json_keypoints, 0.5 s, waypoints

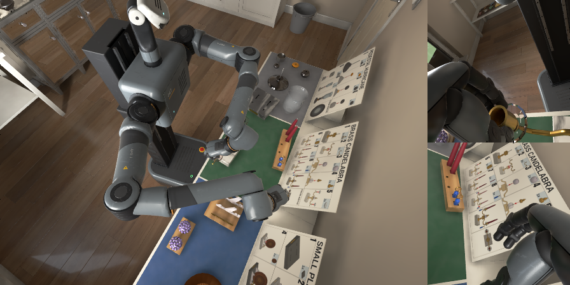R 600 -303 222, 0 0 -100, 71 71 0, 60, tips 16 8 124, 27 85 124, 6 85 125, -13 40 66. L 354 -173 191, 2 7 -100, 95 31 4, 22, tips 16 -25 123, 25 -64 125, 6 -63 125, -14 -43 56. Base. Camera 455 -516 996, -14 43 -89, 95 31 0
{"right": {"points": [600.4, -302.1, 341.7, 571.8, -331.0, 221.8, 628.8, -274.3, 221.5], "thumb": [16.5, 8.0, 123.8], "index": [27.0, 84.9, 124.5], "middle": [5.6, 84.9, 124.7], "ring": [-13.1, 40.3, 66.4]}, "left": {"points": [352.1, -181.4, 310.4, 374.3, -166.4, 191.6, 334.5, -179.4, 189.8], "thumb": [16.3, -24.9, 123.4], "index": [25.0, -63.6, 125.2], "middle": [5.6, -63.0, 124.5], "ring": [-13.6, -43.1, 56.2]}, "base": [0.0, 0.0, 0.000]}

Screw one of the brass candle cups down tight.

{"right": {"points": [600.7, -301.6, 341.6, 572.0, -330.6, 221.8, 629.0, -273.9, 221.4], "thumb": [16.4, 7.8, 123.8], "index": [27.4, 85.0, 124.5], "middle": [5.6, 85.1, 124.8], "ring": [-13.3, 40.2, 66.1]}, "left": {"points": [354.0, -180.6, 308.9, 366.8, -151.5, 190.7, 340.9, -191.8, 187.7], "thumb": [16.3, -21.8, 123.4], "index": [25.1, -67.8, 125.1], "middle": [5.6, -66.9, 124.8], "ring": [-13.5, -43.2, 56.2]}}
